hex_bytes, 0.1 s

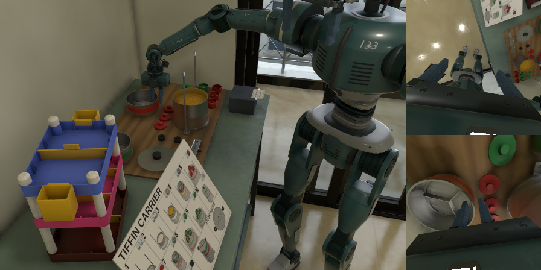R -204 848 1400, -2 100 -6, 98 1 -20, 24. L 235 329 835, 0 100 0, -66 0 75, 110. Base. Camera 916, 0 60 80, 100 1 0

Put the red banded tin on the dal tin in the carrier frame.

800800800800800800FFF800800800800800800000800800800
